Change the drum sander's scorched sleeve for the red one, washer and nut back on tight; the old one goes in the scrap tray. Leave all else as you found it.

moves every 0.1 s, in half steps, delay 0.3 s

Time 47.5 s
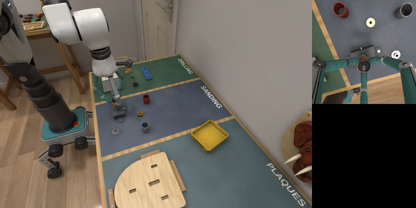C547 R456615364500600501453500412025t500482699i515509699m483510699e410472404

R496446502
R497440500
R503434500
R510430497
R523442493
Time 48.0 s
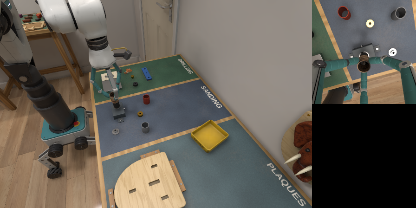C547 R456606364500600500453500412025t500482699i515509699m483510699e405470407

R542460485
R567480476
R588494467500500497500
R605500462498500493500
R612500460497500490500
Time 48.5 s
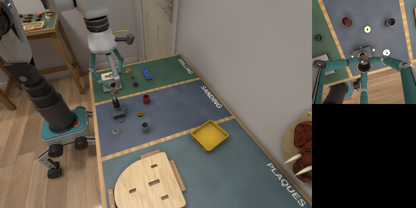C547 R461594362500600500453500412025t500482699i515509699m483510699e402468411

R616500458497498490500
R617502459497498490500
R617504459496498489500
R617504459497498488500
R616506461497498488500
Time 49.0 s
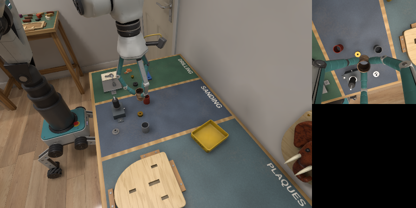C547 R486594353504600499453501412025t500482699i515509699m483510699e416476403

R615514460497498488500
R615524460497498488500
R612534460497498488500i491494497m511494496
R608542462497498488500
R602550463
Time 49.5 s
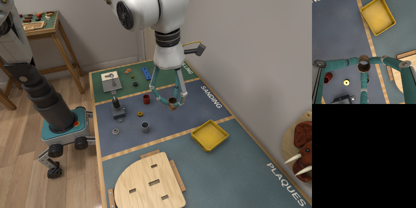C547 R514597343512599497455503411025t500482699i515509699m483510699e430489393

R587550469497500490500
R565544475
R540528488
R516510495
hold
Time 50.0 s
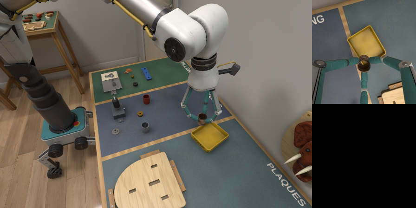C547 R538608334518598495455504411024t500482699i516509699m483510699e443511379

R496496502500498497500
Ri490496497m509493497
hold
hold
hold
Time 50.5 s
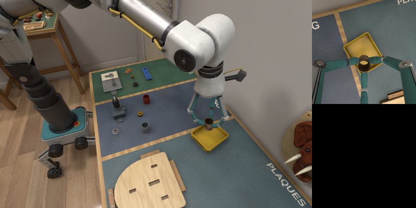C547 R542611333520598495456504410024t500482699i516509699m483510699e445518375

hold
R495494504
hold
hold
Ri491494497m511494496
hold
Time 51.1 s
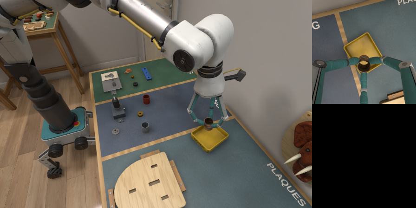C547 R542611333520598495456505410025t500482699i515509699m482510699e445518375

hold
R500516500
R503536500
R508556499
R510558500
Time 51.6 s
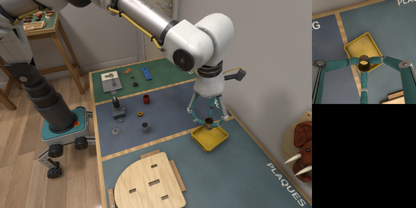C547 R542611333520598495456505410024t500482699i516509699m483510699e445518376

R506548499
R503532500t500506498i493496498m507495497
R500514500t500502499i498499499m503498499
R496504502498498499500t500499500i501500500m499500500
Rt500499500i501501500m499501500
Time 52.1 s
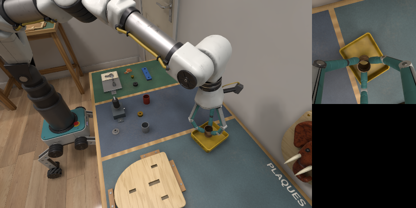C547 R545622332520598495456504410025t500482699i516509699m483510699e447526373

Rt500498500i501501500m498501500
R496496502500500500500t500498500i502501500m498501500
Rt500494500i505503500m496502500
Rt500492500i507504500m494503500
Ri506504500
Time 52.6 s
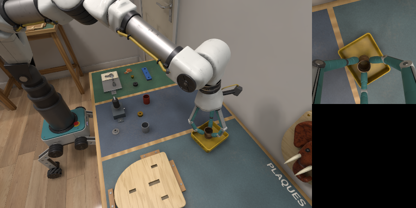C547 R545624332520598495457504410030t500479699i518510699m480512699e448528373

hold
Rt500499500
R493488502
R490476503
R486460505
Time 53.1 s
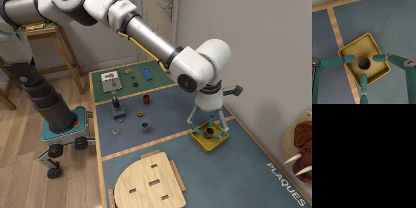C547 R545624332520598495457504410045t500471699i525515700m475515699e448528373

R482444507
R476436512t500498500i501501500m499501500
R464440520500502500500
R450454535502506501500
R438474548504512505500i501500500
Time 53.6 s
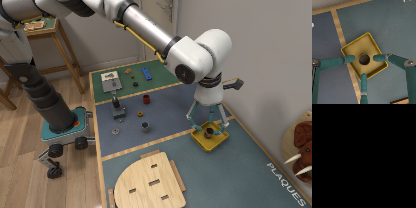C547 R544617333520598495457504410046t500471699i525515700m475515699e447523374

R426490559505516506500
R413498570507522508500
R406500576507528508500
R403498579507532511500
R403500579506534512500
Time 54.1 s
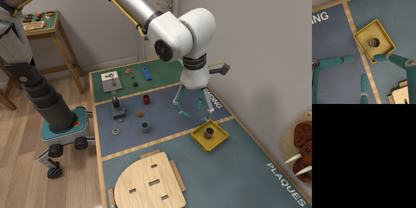C547 R531610342518598496450505414049t500469699i527515700m474515699e442508386

R404502578507534513500
R404502578506534512500
R403502579506534512500
R407500575504530511500
R413500570504526511500
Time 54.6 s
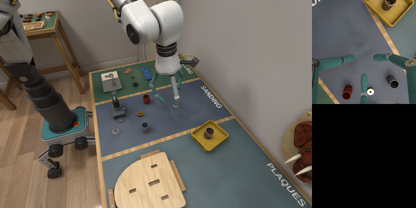C547 R509611360509600498430505429049t500469699i527515700m474515699e433496404

R428504558504520508500
R445510546502516507500
R461518531502510504500
R475528519500508503500
R485528509
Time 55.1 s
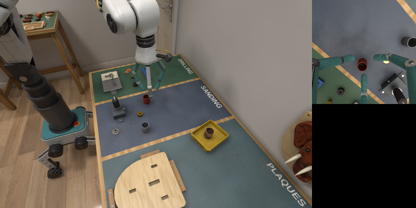C547 R490612375502600500416502446049t500469699i527515700m474515699e423491420

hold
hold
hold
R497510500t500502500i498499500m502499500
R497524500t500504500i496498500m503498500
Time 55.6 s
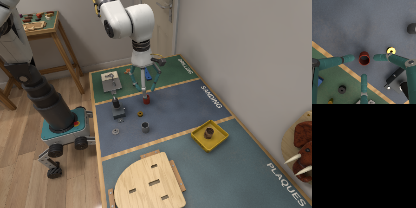C547 R486618379500600500414500450049t500469699i527515700m474515699e422492423

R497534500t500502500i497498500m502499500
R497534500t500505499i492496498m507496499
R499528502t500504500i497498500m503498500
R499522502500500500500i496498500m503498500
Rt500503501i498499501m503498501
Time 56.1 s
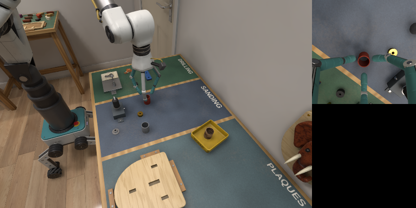C547 R486622379500600500414500450042t500472699i523514699m476514699e424494422

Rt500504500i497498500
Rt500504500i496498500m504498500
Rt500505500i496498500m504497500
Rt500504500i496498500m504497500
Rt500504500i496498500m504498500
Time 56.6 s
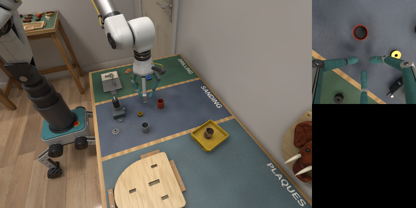C547 R486626379500600500414500450028t500479699i517510699m482510700e426496422

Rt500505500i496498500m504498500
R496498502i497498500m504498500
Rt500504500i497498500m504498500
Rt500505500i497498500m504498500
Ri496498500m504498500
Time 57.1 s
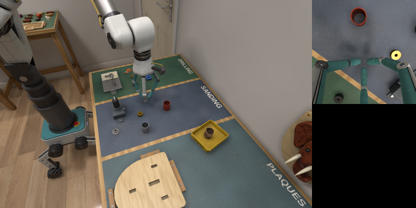C547 R486626379500600500414500450014t500486699i511507699m488507699e426496422

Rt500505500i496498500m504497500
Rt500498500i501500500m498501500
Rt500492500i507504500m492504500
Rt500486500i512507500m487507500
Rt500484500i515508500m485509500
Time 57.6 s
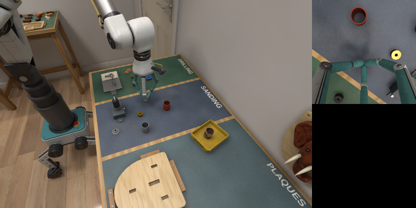C547 R486626379500600500414500450001t500493699i506504699m494503700e426496422

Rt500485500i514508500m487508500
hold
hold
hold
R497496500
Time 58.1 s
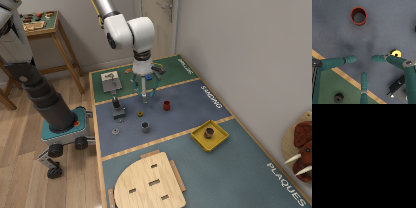C547 R486626379500600500414500450044t500471699i524514699m476514700e426496422

R497490500
R497480500
R499470502
R497462500
R497462500
R497466500
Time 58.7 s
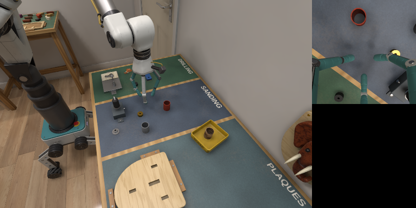C547 R486624379500600500414500450049t500469699i527516699m474515700e425495422

R498474503
hold
R497494500
hold
hold
